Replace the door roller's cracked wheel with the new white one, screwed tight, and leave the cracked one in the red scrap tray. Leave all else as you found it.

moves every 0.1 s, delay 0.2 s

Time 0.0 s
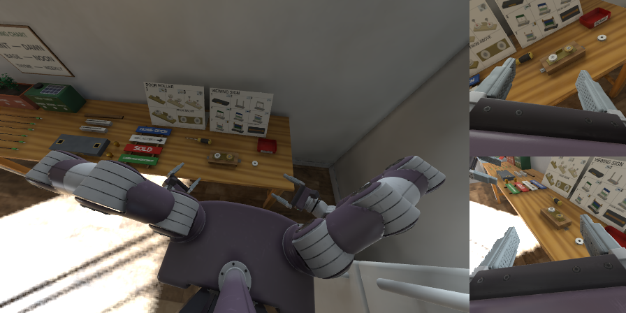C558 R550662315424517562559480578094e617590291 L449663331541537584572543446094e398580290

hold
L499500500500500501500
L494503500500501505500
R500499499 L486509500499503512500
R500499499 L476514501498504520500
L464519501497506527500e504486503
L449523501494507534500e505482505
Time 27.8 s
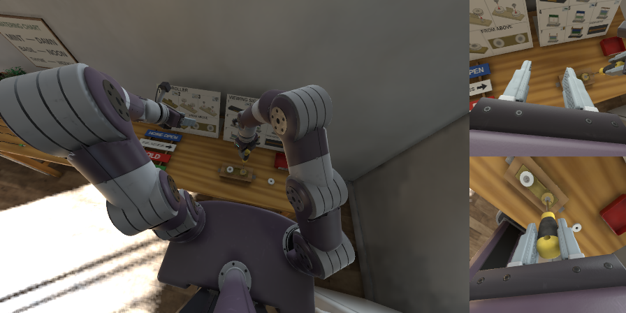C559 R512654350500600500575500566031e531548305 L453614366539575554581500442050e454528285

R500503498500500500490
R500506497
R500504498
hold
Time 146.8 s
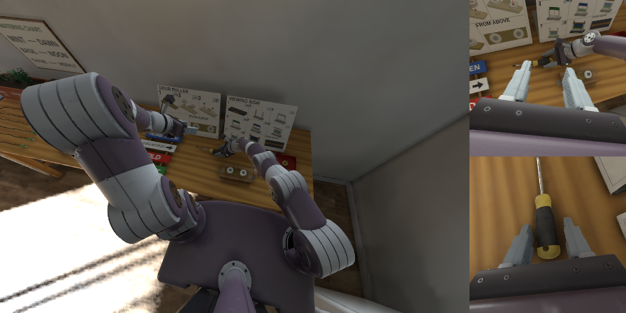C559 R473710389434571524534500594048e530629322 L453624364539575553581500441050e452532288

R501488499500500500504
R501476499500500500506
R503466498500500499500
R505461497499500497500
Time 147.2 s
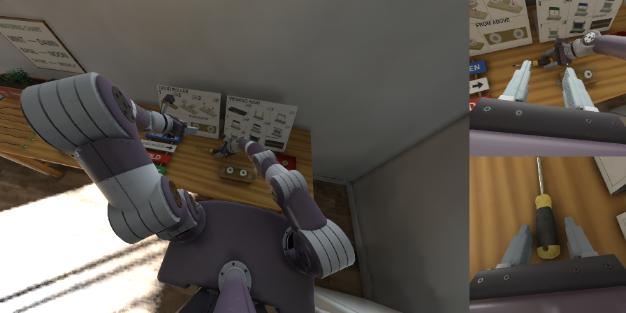C559 R473707390434571524535500594054e530623323 L453624364539575553581500441050e452532288

R508460496498500495500
R509462495497499494500
R508471496497499494500
R505482497498500496500
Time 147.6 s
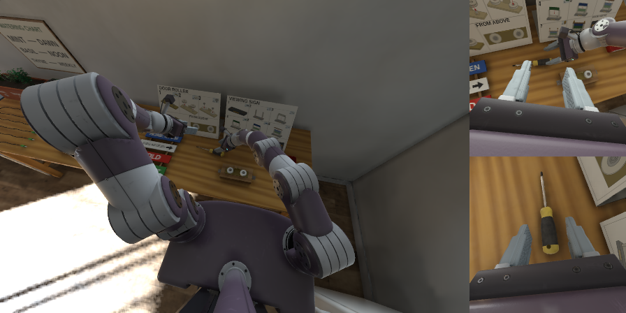C559 R476691389437574524535499594054e530603324 L453624364539575553581500441050e452532288

R503491498
R501496498
hold
hold
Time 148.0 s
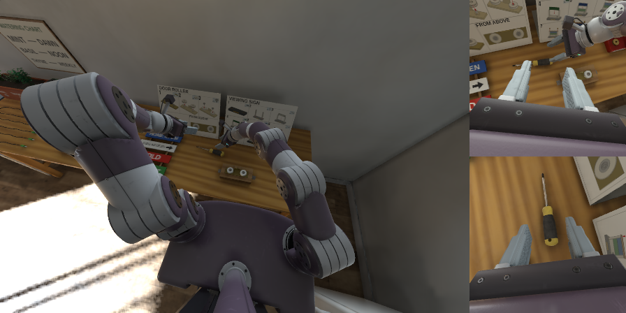C559 R477684388441578522535500594054e529597323 L453624364539575553581500441050e452532288

hold
hold
R501499499
hold
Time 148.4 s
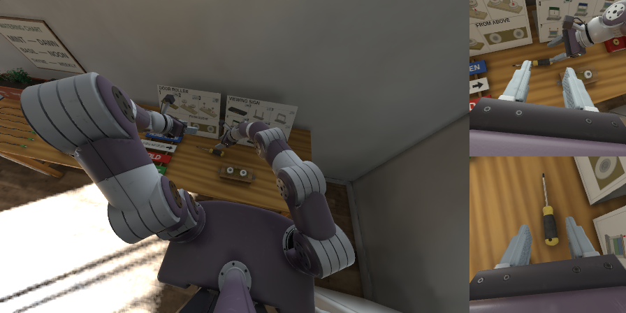C559 R477684388441578522535500594054e529597323 L453624364539575553581500441050e452532288

hold
hold
hold
hold
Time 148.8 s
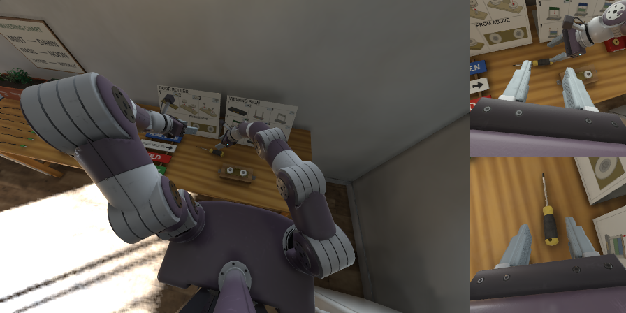C559 R477684388441578522535500594054e529597323 L453624364539575553581500441050e452532288

done
